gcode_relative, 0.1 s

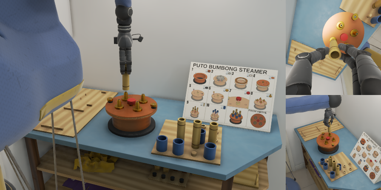R 717 7 274, -1 -1 -100, -86 -51 1, 23, tips 0 -22 176, 15 23 178, -15 23 178. Base. Camera -396 -613 696, 83 39 -40, 43 -90 0

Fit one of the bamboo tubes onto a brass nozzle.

G91 G1 X-0.1 Y0.1 Z-0.7 A0.0 B0.0 C0.0 S8.3
